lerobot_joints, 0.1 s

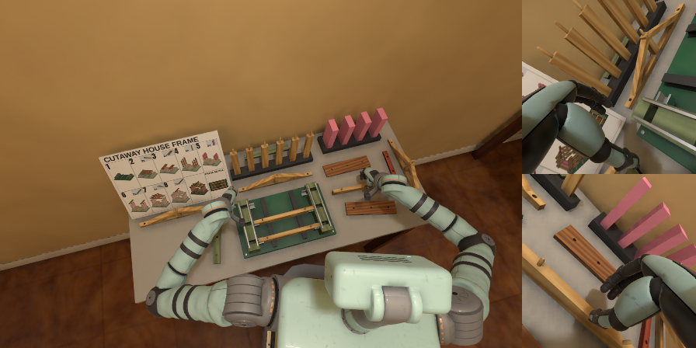R joints 47 47 -51 102 56 -74 65, 529 -153 75, 0 0 -100, 96 29 0, 25, tips 12 20 105, 17 58 106, 3 58 105. L joints -7 56 6 134 67 -88 55, 371 349 128, 0 0 -100, -100 5 0, 67, tips 12 0 105, 18 -79 105, 3 -79 105. Torso joints 252. Base. Camera 22 189 1175, 42 6 -91, 10 -100 -2
{"right_j1.pos": 47.2, "right_j2.pos": 47.4, "right_j3.pos": -51.0, "right_j4.pos": 102.4, "right_j5.pos": 56.2, "right_j6.pos": -73.9, "right_j7.pos": 65.2, "right_grip.pos": 31, "right_thumb_x.pos": 12.3, "right_thumb_y.pos": 20.4, "right_thumb_z.pos": 104.8, "right_index_x.pos": 17.4, "right_index_y.pos": 58.2, "right_index_z.pos": 105.5, "right_middle_x.pos": 3.1, "right_middle_y.pos": 57.9, "right_middle_z.pos": 105.2, "left_j1.pos": -6.8, "left_j2.pos": 55.7, "left_j3.pos": 6.1, "left_j4.pos": 134.3, "left_j5.pos": 67.2, "left_j6.pos": -87.6, "left_j7.pos": 54.9, "left_grip.pos": 83, "left_thumb_x.pos": 12.4, "left_thumb_y.pos": 0.3, "left_thumb_z.pos": 104.8, "left_index_x.pos": 17.8, "left_index_y.pos": -79.3, "left_index_z.pos": 105.5, "left_middle_x.pos": 3.5, "left_middle_y.pos": -78.8, "left_middle_z.pos": 105.3, "t1.pos": 252.1, "forward.pos": 0.0, "left.pos": 0.0, "turn_left.pos": 0.0}

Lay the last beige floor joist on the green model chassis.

{"right_j1.pos": 46.9, "right_j2.pos": 47.2, "right_j3.pos": -51.0, "right_j4.pos": 102.5, "right_j5.pos": 55.3, "right_j6.pos": -73.6, "right_j7.pos": 65.6, "right_grip.pos": 31, "right_thumb_x.pos": 12.7, "right_thumb_y.pos": 20.3, "right_thumb_z.pos": 104.7, "right_index_x.pos": 17.4, "right_index_y.pos": 58.0, "right_index_z.pos": 105.5, "right_middle_x.pos": 3.2, "right_middle_y.pos": 58.2, "right_middle_z.pos": 105.1, "left_j1.pos": -6.8, "left_j2.pos": 55.7, "left_j3.pos": 6.0, "left_j4.pos": 134.3, "left_j5.pos": 67.2, "left_j6.pos": -87.6, "left_j7.pos": 54.9, "left_grip.pos": 83, "left_thumb_x.pos": 12.5, "left_thumb_y.pos": 0.6, "left_thumb_z.pos": 104.8, "left_index_x.pos": 17.7, "left_index_y.pos": -78.9, "left_index_z.pos": 105.7, "left_middle_x.pos": 3.5, "left_middle_y.pos": -79.0, "left_middle_z.pos": 105.3, "t1.pos": 252.1, "forward.pos": 0.0, "left.pos": 0.0, "turn_left.pos": 0.0}
